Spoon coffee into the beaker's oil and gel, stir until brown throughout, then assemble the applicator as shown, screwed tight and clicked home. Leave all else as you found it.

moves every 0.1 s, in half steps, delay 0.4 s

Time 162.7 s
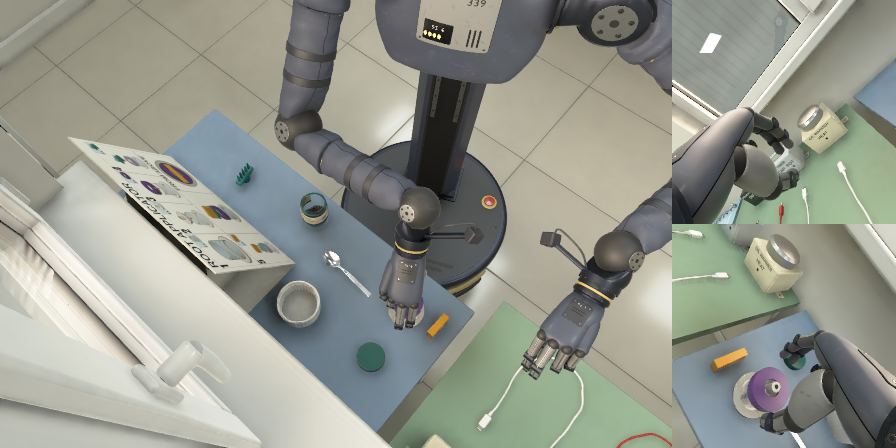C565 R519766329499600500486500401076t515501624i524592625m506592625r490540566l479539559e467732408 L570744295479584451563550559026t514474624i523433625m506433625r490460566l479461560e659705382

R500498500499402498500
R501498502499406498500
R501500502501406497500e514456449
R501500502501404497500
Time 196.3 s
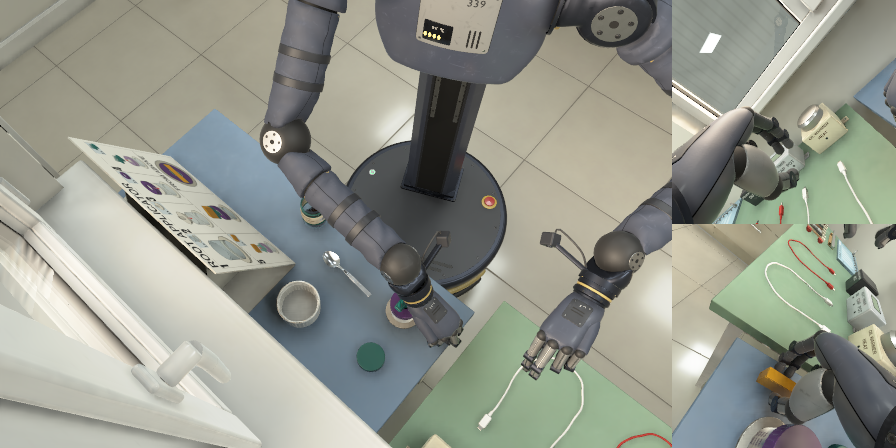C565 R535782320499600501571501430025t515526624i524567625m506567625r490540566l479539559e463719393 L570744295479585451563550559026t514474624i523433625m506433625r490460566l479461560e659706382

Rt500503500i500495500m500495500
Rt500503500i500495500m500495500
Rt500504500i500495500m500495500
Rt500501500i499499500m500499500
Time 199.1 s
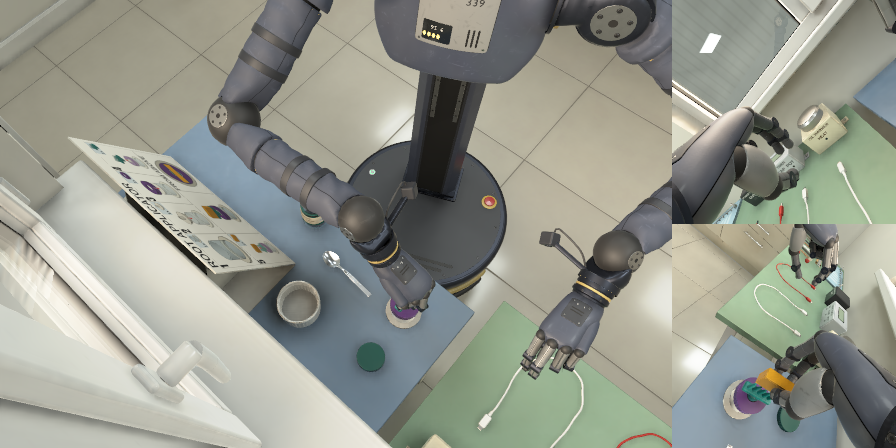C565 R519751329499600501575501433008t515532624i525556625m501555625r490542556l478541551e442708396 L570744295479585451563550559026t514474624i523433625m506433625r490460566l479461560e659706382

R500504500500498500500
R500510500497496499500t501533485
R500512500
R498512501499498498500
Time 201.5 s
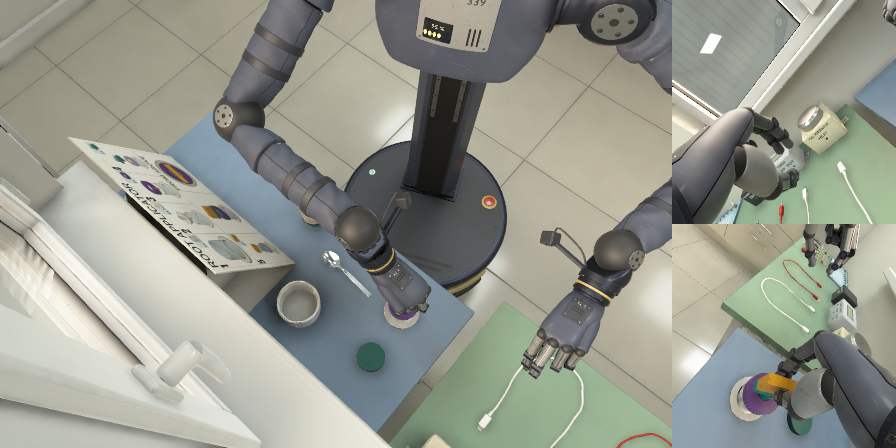C565 R519761329501600499576498435007t509533623i521553624m508557625r490543556l478542551e443712400 L570744295479584451563550559026t514474624i523433625m506433625r490460566l479461560e659705382

R497500499503500501500
hold
hold
hold
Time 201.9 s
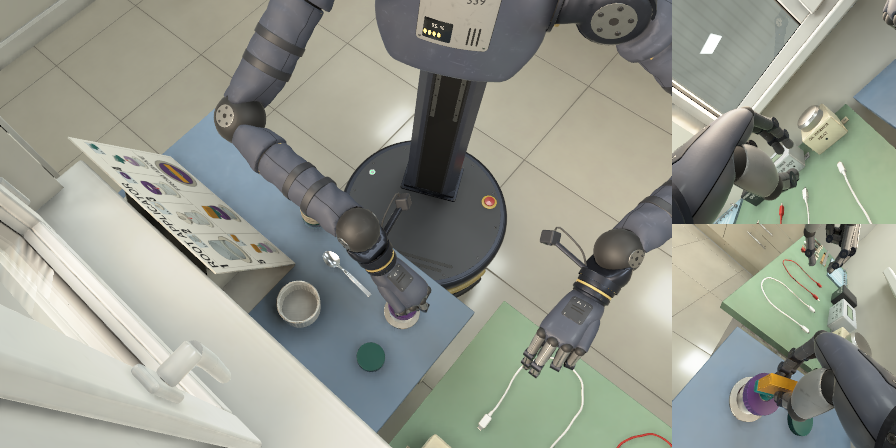C565 R519761329501600498576498435007t509532623i521552624m510556624r490543556l478542551e443713400 L570744296479584451563550559026t514474624i523433625m506433625r490460566l479461560e659706382

hold
hold
hold
R499496503
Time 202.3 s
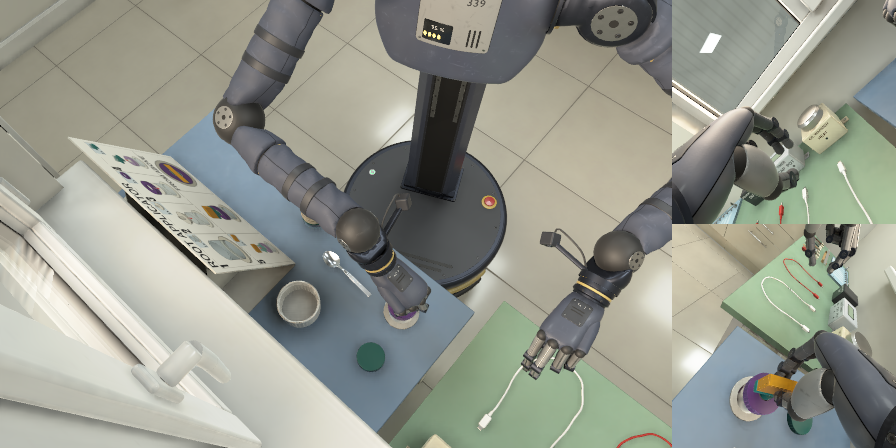C565 R519761329500600499576499435007t509532623i521553624m509556625r490543556l478542551e443712399 L570744295479584451563550559026t514474624i523433625m506433625r490460566l479461560e659706382

R499488503
R500488500
hold
hold
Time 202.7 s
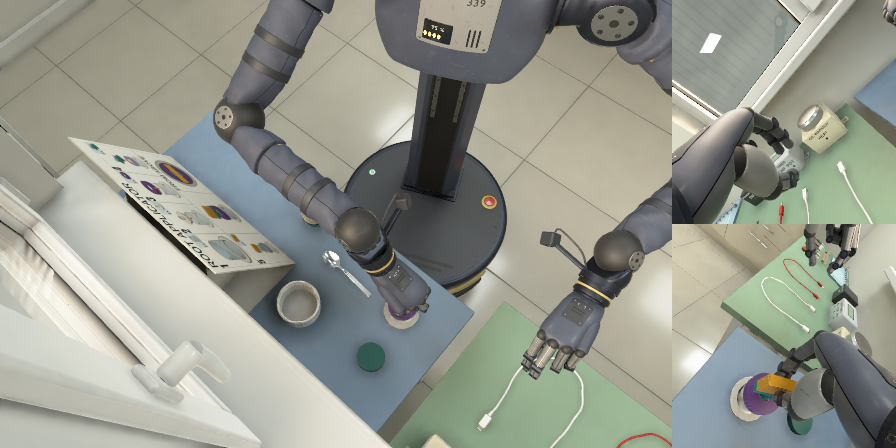C565 R519761329500600499576499435007t509532623i521553624m509556625r490543556l478542551e443712400 L570744295479584451563550559026t514474624i523433625m506433625r490460566l479461560e659705382

hold
hold
R500496500
hold
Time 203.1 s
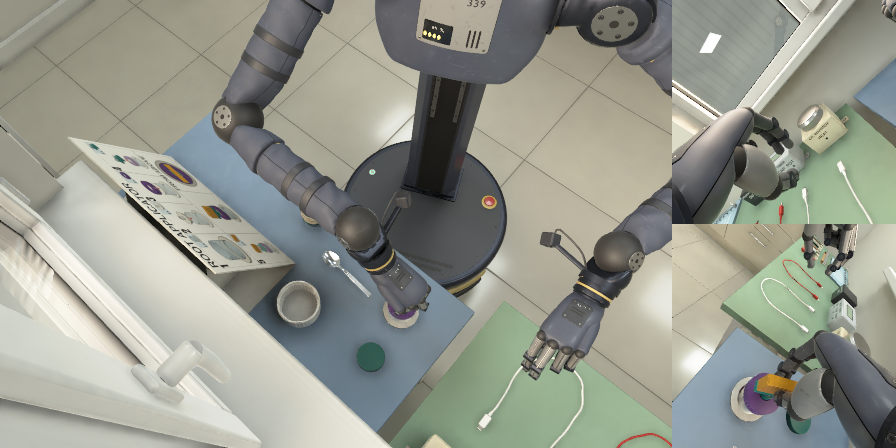C565 R518760329500600499576499435007t509532623i521553624m509556625r490543556l478542551e442712400 L570744295479585451563550559026t514474624i523433625m506433625r490460566l479461560e659706382

hold
hold
R500506500
R500512500t506525491i499490496m496488494
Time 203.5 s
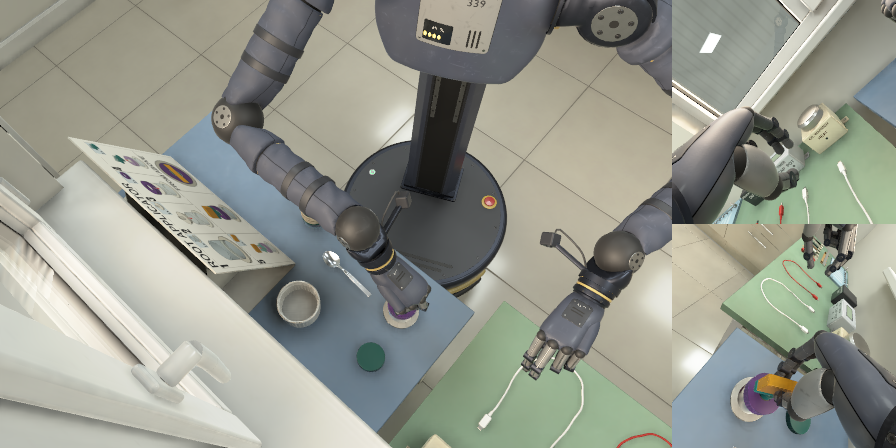C565 R518759329501600499576499435007t509532623i521553624m509556625r490543556l478542551e442712400 L570744295479585451563550559026t514474624i523433625m506433625r490460566l479461560e659705382

Rt502509498i500497499m498496499
Rt500499500i500501500m501501500
Rt500498500i500502500m501502500
Rt500497500i500503500m501503500
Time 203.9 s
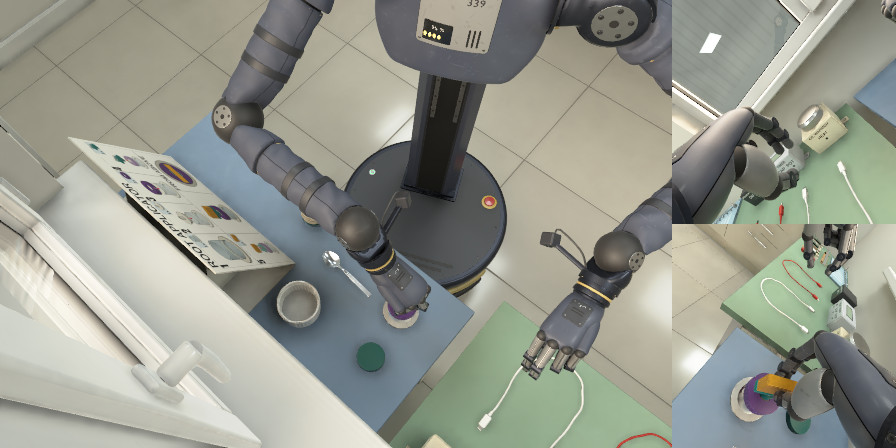C565 R518760329500600499576499435007t509532623i521553624m509556625r490543556l478542551e442712400 L570744295479585451563550559026t514474624i523433625m506433625r490460566l479461560e659705382

Rt501497500i499504500m501504500
Rt504493500i501511501m500510500r500498504l500500503
Rt506494500i502511501r500499504l500499503
Rt505497500i502509501m498506500r500498507l501498506
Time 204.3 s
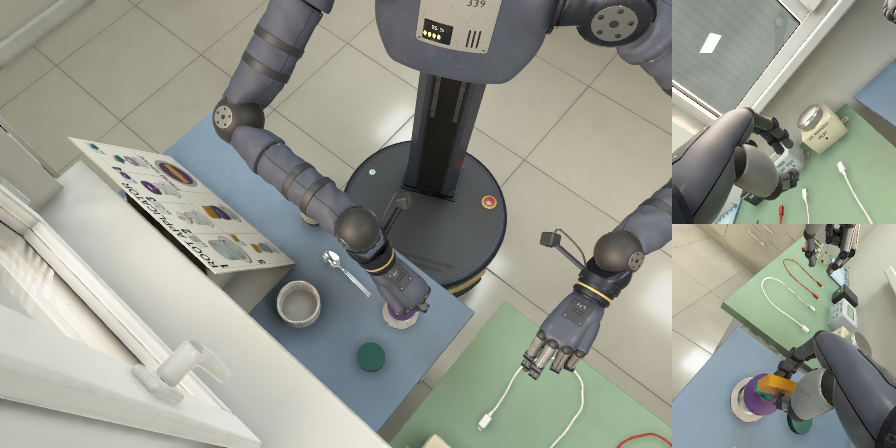C565 R518761329500600499576499435012t509529624i521555624m509558625r490543556l478542551e443712400 L570744295479585451563550559026t514474624i523433625m506433625r490460566l479461560e659705382

Rt503501500l500499504
Ri501502500m498500500r500500504l500500503
Rt500502501r500500502l500500502
Rr500500502
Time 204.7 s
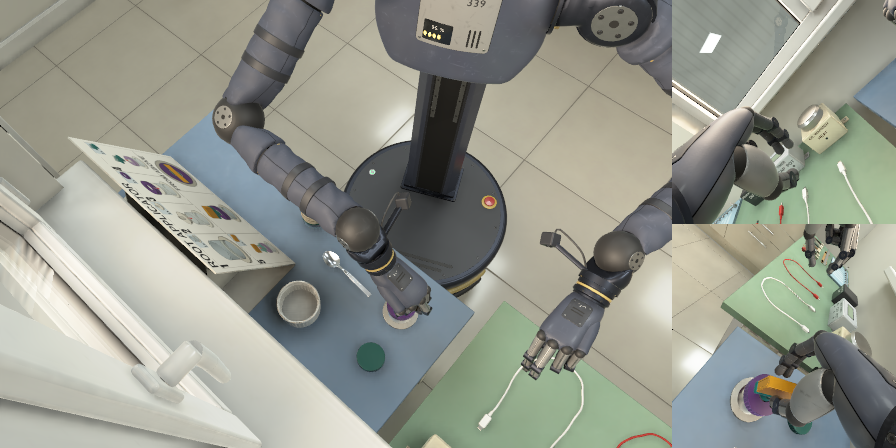C565 R518761329500600499576499435029t513523624i522565625m509568625r490541559l478541553e443712400 L570744295479585451563550559026t514474624i523433625m506433625r490460566l479461560e659706382

Rt500501500r500500502
Rr500500502l500500501
R500496500
R500474500
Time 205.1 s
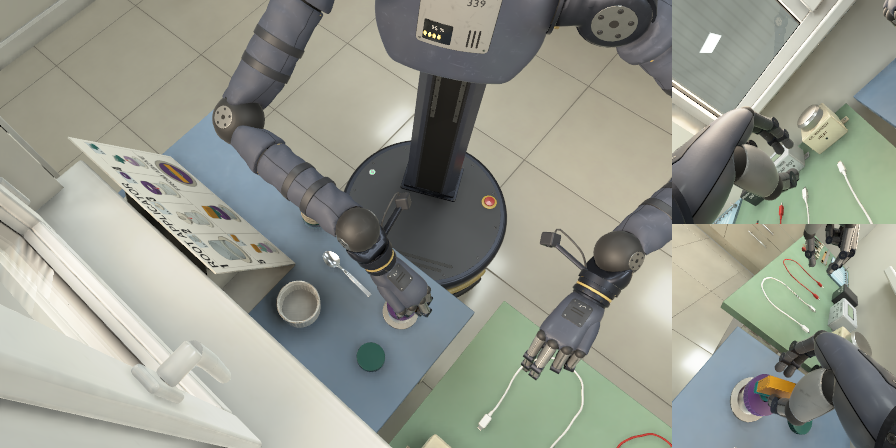C565 R518761329500600499576499435029t515524624i524568625m507568625r490541564l478540558e443712400 L570744295479585451563550559026t514474624i523433625m506433625r490460566l479461560e659706382

R498448501t500497500i500504500m500504500l501499501
R495434504495506498500
R490434508489516494500t500496500i500504500m500504500
R477452513480530487500t500493500i500507500m500507500
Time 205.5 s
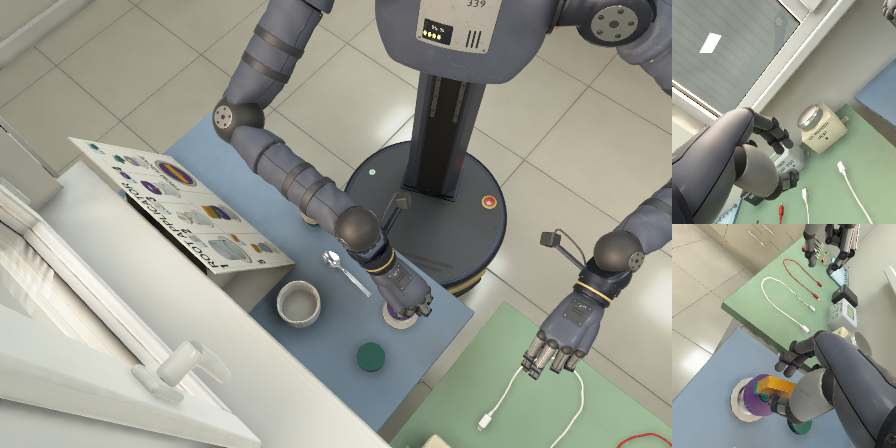C565 R519760329500600499576499435028t515525624i524568625m507568625r490541566l478540559e443712400 L570744295479585451563550559026t514474624i523433625m506433625r490460566l479461560e659706382

R467472520471540482500t500496500i500504500m500504500
R461486526468544480500t500490500i500509500m500509500
R460492529468546480500t500496500i500503500m500503500
R463500526467546481500t501492500i500507500m500507500
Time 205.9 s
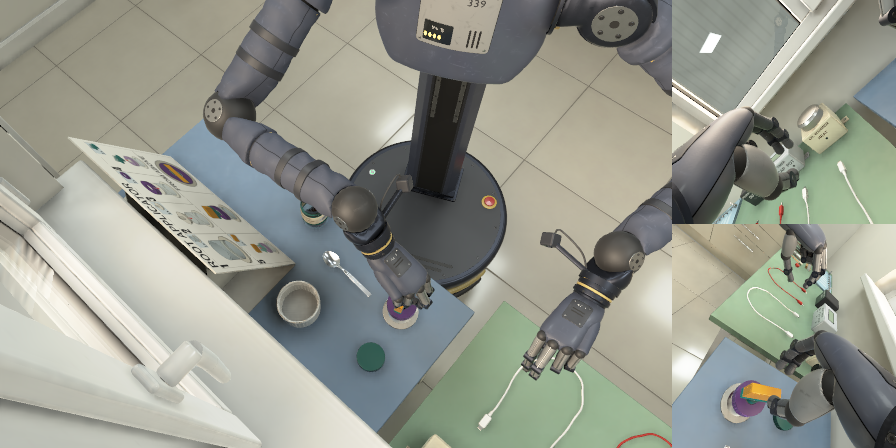C565 R517746329504600493570492429036t515522624i524572625m507572625r490541566l479539560e439709400 L571744295479585451563550559026t514474624i523433625m506433625r490460566l479461560e659706382

R467508524467544481500
R475516519472536485500
R484520513480528489500
R491516506
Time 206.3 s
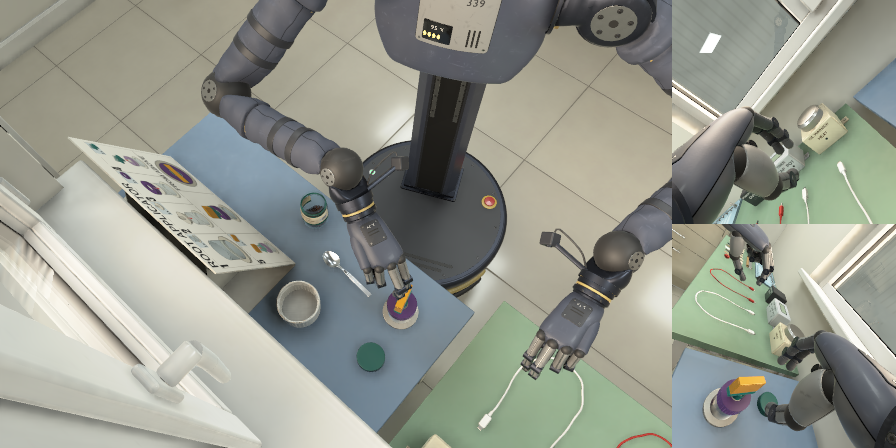C565 R509743334511594468541466415051t514514624i524580625m507580625r490541566l479539560e434719420 L570744295479585451563550559026t514474624i523433625m506433625r490460566l479461560e659705382

R498508501497506499500
hold
hold
hold
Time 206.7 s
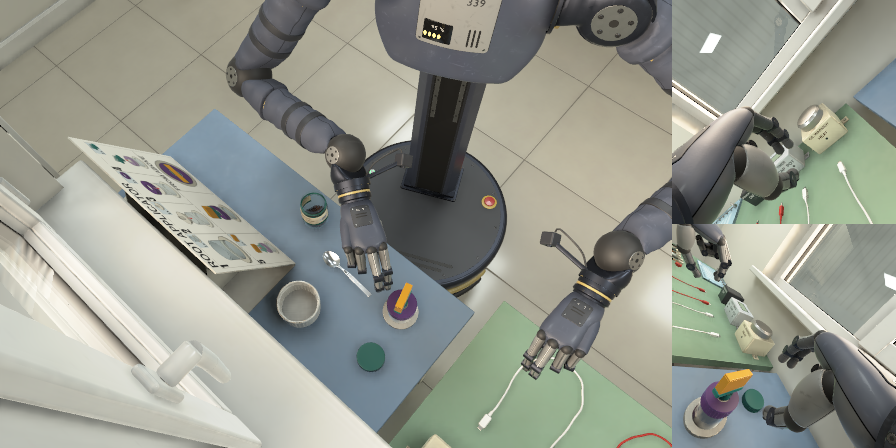C565 R505745337511585449516448416060t515509624i524584625m507584625r490541566l479539560e441731440 L570744295479584451563550559026t514474624i523433625m506433625r490460566l479461560e659705382

hold
R501500502
hold
hold
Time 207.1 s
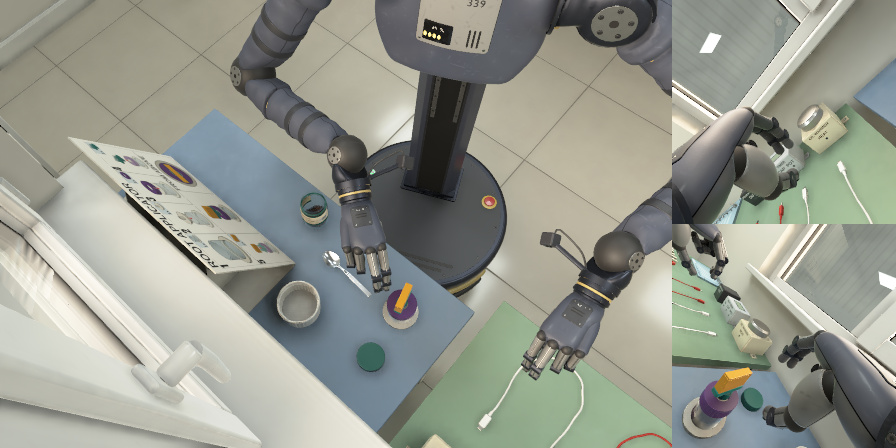C565 R504746337510585448515447416060t515509624i524584625m507584625r490541566l479539560e443732442 L570744295479585451563550559026t514474624i523433625m506433625r490460566l479461560e659705382

hold
hold
hold
hold
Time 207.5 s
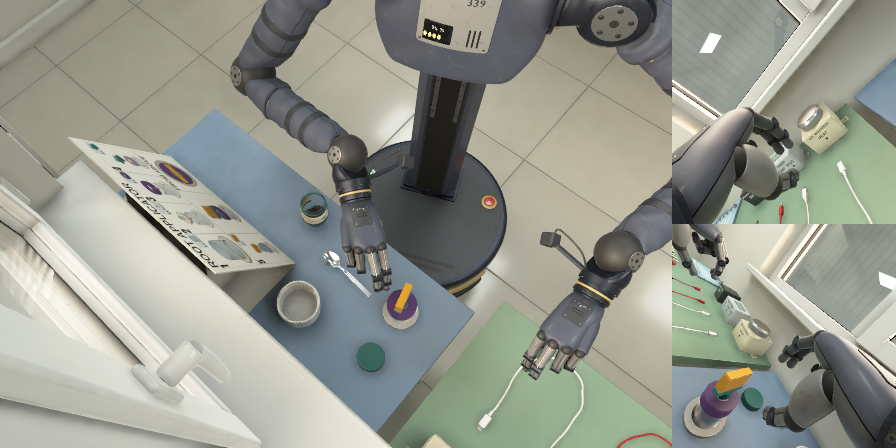C565 R504746337510585448515447416060t515509624i524584625m507584625r490541566l479539560e443732442 L570744295479585451563550559026t514474624i523433625m506433625r490460566l479461560e659706382

hold
hold
hold
hold
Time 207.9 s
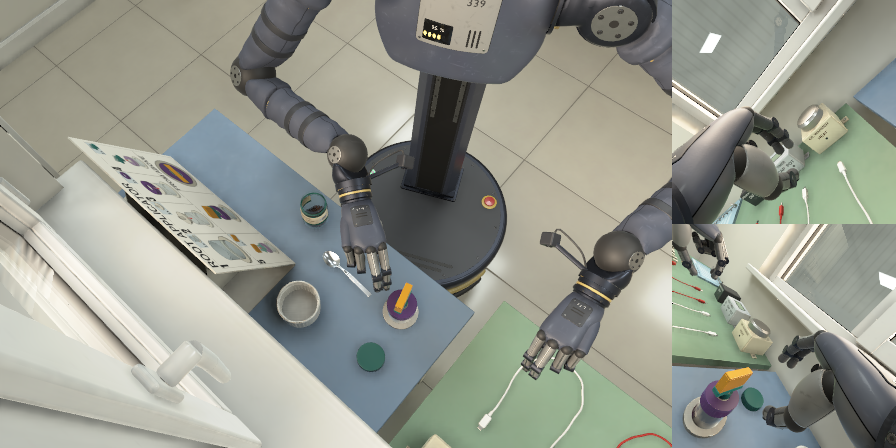C565 R504746337510585448515447416060t515509624i524584625m507584625r490541566l479539560e443732442 L570744295479585451563550559026t514474624i523433625m506433625r490460566l479461560e659706382

hold
hold
hold
hold
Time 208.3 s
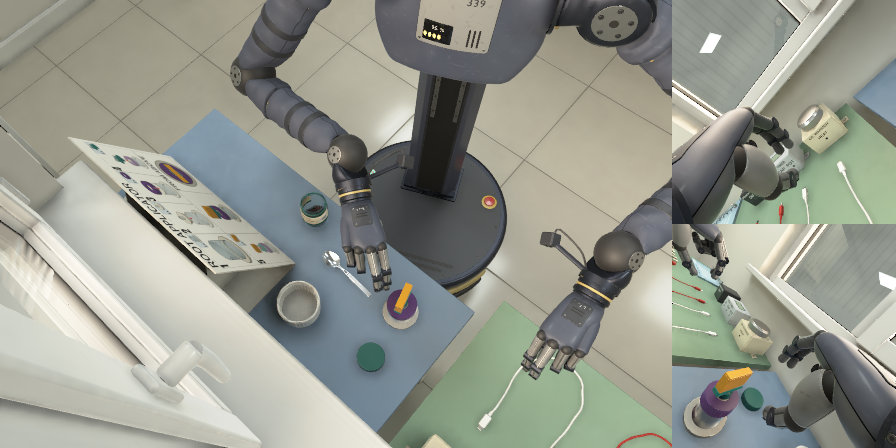C565 R504746337510585448515448416060t515509624i524584625m507584625r490541566l479539560e443732442 L570744295479585451563550559026t514474624i523433625m506433625r490460566l479461560e659706382

hold
hold
hold
hold
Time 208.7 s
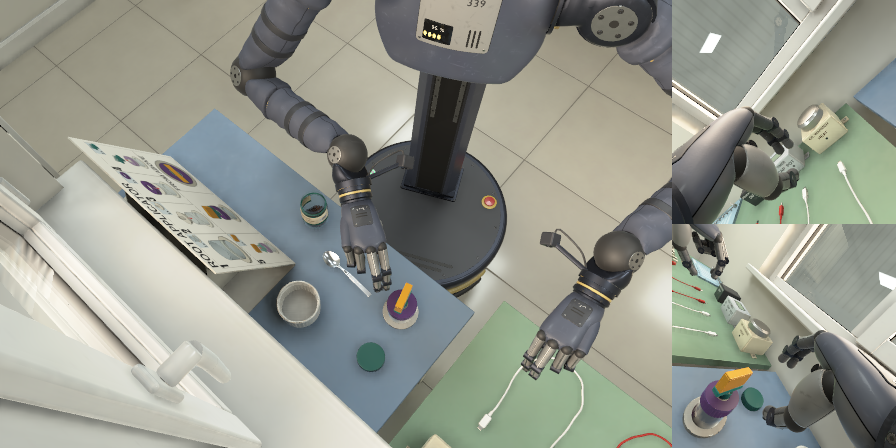C565 R504746337510585448515448416060t515509624i524584625m507584625r490541566l479539560e443732442 L570744295479585451563550559026t514474624i523433625m506433625r490460566l479461560e659706382

done
